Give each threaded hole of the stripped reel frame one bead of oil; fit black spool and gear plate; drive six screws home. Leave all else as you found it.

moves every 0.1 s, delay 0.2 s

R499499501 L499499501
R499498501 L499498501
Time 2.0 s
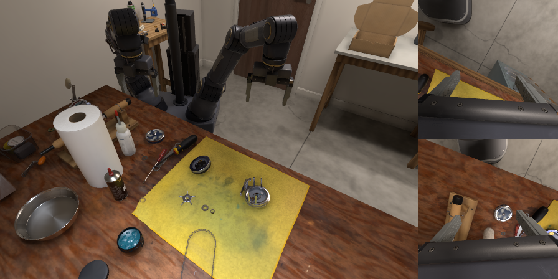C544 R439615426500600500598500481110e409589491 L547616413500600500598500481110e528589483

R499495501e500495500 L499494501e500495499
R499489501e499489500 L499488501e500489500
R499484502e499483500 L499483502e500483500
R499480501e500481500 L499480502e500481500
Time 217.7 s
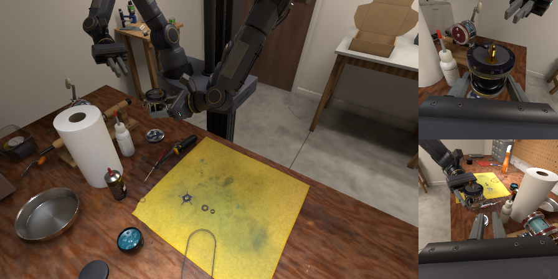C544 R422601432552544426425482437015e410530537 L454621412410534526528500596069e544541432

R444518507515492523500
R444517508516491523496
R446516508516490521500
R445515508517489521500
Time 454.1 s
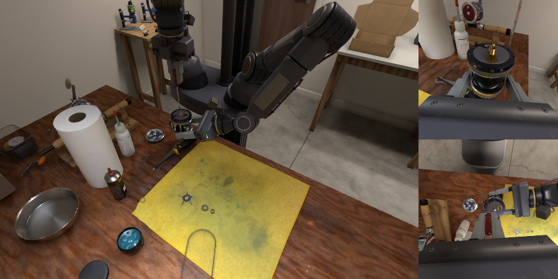C544 R475593409501600500590499457011e465527487 L475634402409534525527501596069e573552400

hold
R500499502500497500500
R499496502500480500500
R498494501500461500500
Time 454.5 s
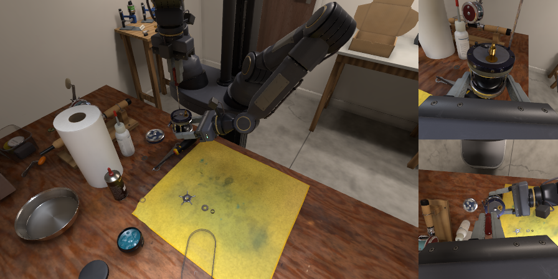C544 R475593409500600500590499457011e465527487 L475635401409534525527501596069e573552400

R498492501499453500500
R497492501499452500500
R495494500500450500500
R493496498500451500500
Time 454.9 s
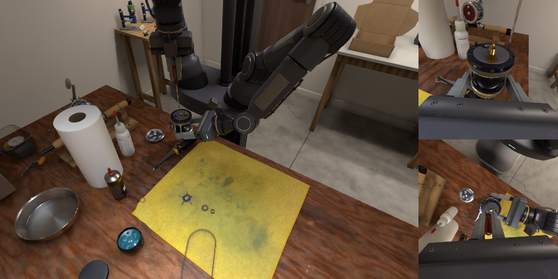C544 R474591409501600500599499513011e461528487 L475635401409534525527501596069e573552400

R493500497500451500500
R495503499499454500500e493502496
R498503500499472500500
hold
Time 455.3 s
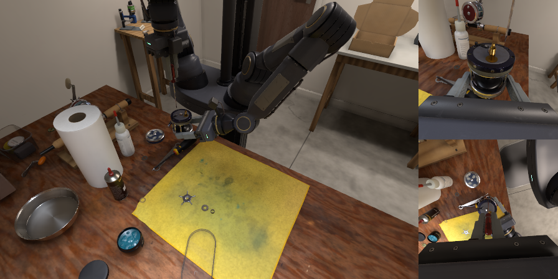C544 R471590408501600500566499576011e456529485 L475635401409534525527501596069e573552400

R500500502500498501500
hold
R500499502500500500500
hold
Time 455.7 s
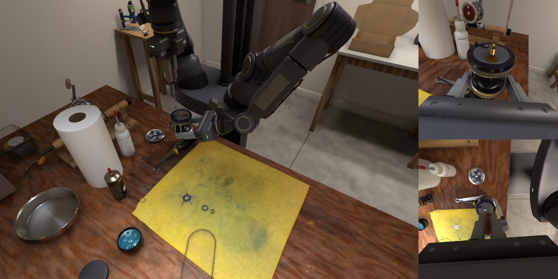C544 R471591408500600500552500586011e455529485 L475635401409534525527501596069e573552400

hold
R500500501
R500501501
hold
R500500502
hold
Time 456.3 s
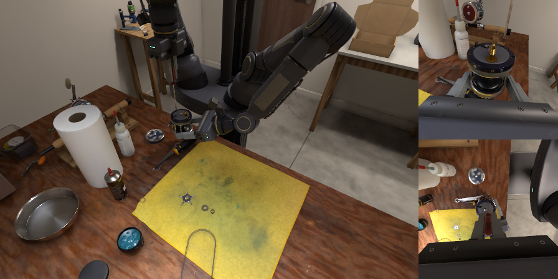C544 R471591407500600500552500585011e455529484 L475635401409534525527501596069e573552400

hold
R500502502
R500505502
R500506501
R500505501500504500500
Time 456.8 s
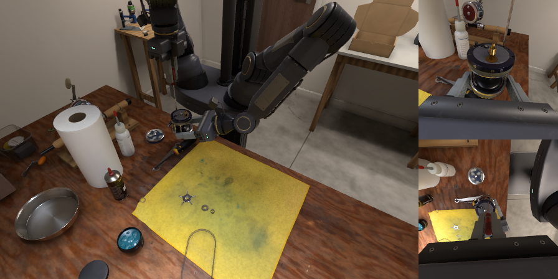C544 R472592408500600500552500585011e455529485 L475635401409534525527501596069e573552400

R500502502500522500500
R500501503500543500500
R501501503500553499500
R501501503500555499500
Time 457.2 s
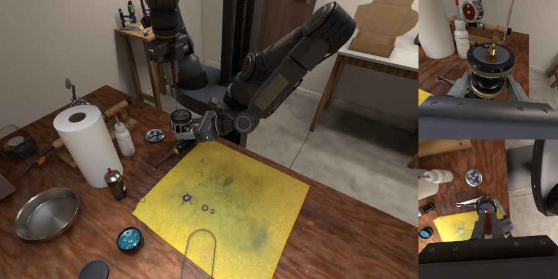C544 R472594408500600500570500572011e456529484 L475635401410534525527501596069e573552400

R501501503500555500500
R502501502501554500500
R502501502501556499500
R502501501500557499500
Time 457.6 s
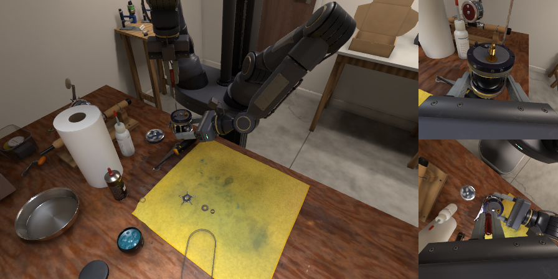C544 R472594408500600499600500501011e460528486 L475635401410534525527501596069e573552400

R502501501500556499500e517500500
R502501501500556499500
R501501501500555499500
R500501501501556500500
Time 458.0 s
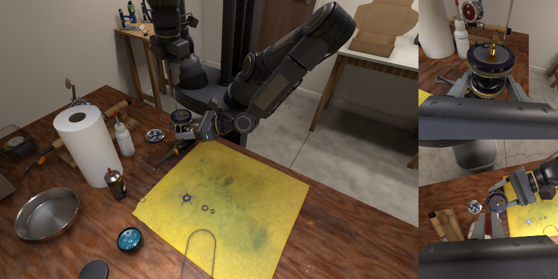C544 R473594408500600499569499427011e466528486 L475635401410534525527501596069e573552400

R501501500501555499500
R501501500500554499500
R500501501500556499500
R500501501500555500500e520504497
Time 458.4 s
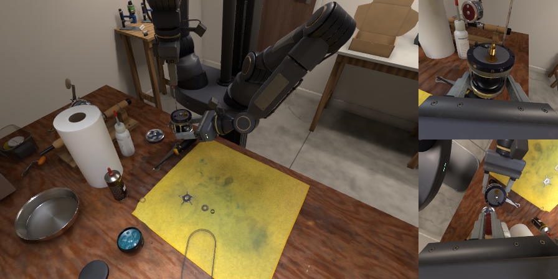C544 R473594407500600500494500400011e473528486 L475635401410534525527501596069e573552400

R499501501501554500500
R500501500501556499500
R499501501500555499500
R499501501500551500500
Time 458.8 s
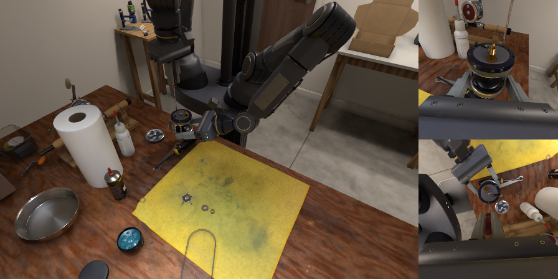C544 R473594407500600500423500436011e480530485 L475635401410534525527501596069e573552400

R499498502500532500500
R500495502500509500500
R500496502500478500500
R501498502500453500500
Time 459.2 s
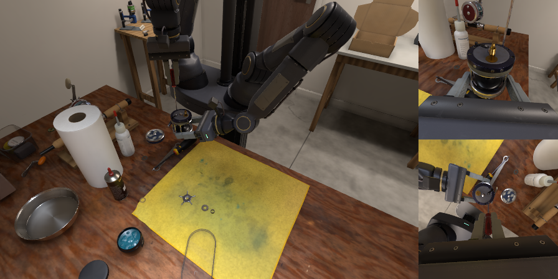C544 R472593406500600500401500488011e486531484 L475634401409534525527501596069e573552400

R501499502500443500500
R501499503499441500500
R501499503499440499500e484496502
R500499504500440500500
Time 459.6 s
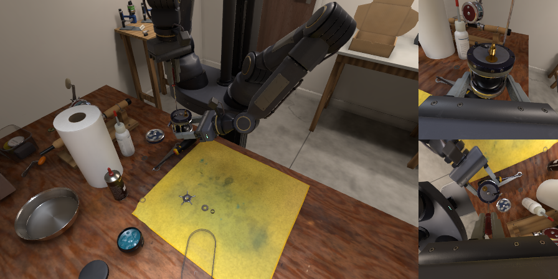C544 R473593407500600500430500428011e480530485 L475635401409534525527501596069e573552400

R500499503500439500500
R500499503500441500500
R499499503500440500500
R499499503500441500500
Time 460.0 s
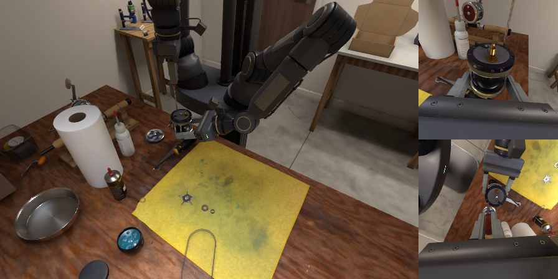C544 R473592407501600500513500401011e473528486 L475635401409534525527501596069e573552400

R498499503499440500500
R498499503499440500500
R498499502500440500500
R498500502500440500500
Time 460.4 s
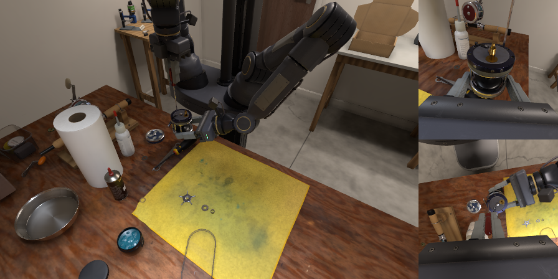C544 R473592408500600500585499447011e465528486 L475635401409534525527501596069e573552400

R498500501500439500500e489501498
R498499501499440500500
R499499501499439500500
R498499501499439500500
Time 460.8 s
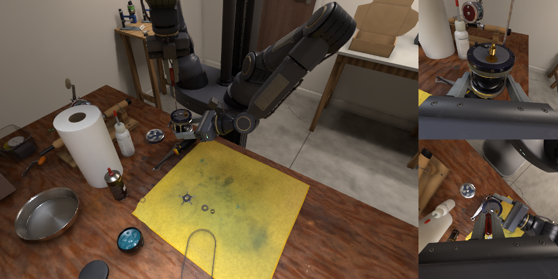C544 R472593408501600500594499533011e459528485 L475634401409534525527501596069e573552400

R499499500500439501500
R499499500500440501500
R500500500499439500500
R500499500499440500500
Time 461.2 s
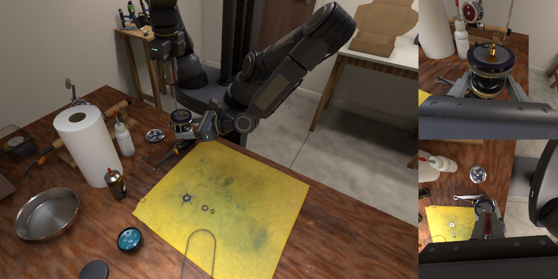C544 R471592407500600500533500595011e454529484 L475635401409534525527501596069e573552400

R500499500499439500500
R501499500500440500500e492505495
R501500500500439500500
R501500501500441500500
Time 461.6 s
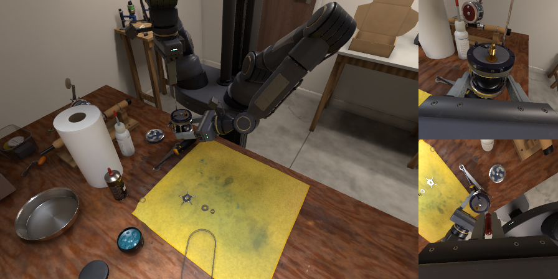C544 R472592407501600500446501584011e449531482 L475635401409534525527501596069e573552400

R501499501499441500500
R501499502499444500500
R501499502500464500500
R500499502500487500500
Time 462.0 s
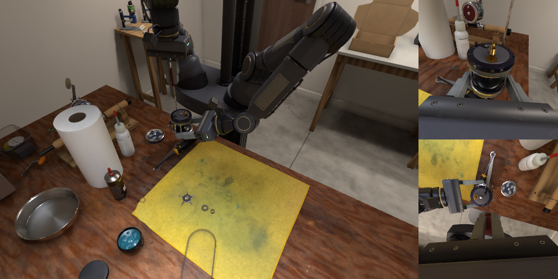C544 R472592406501600499401501511011e445533480 L475635401409534525527501596069e573552400

hold
hold
R500503502
R500506501500504500500
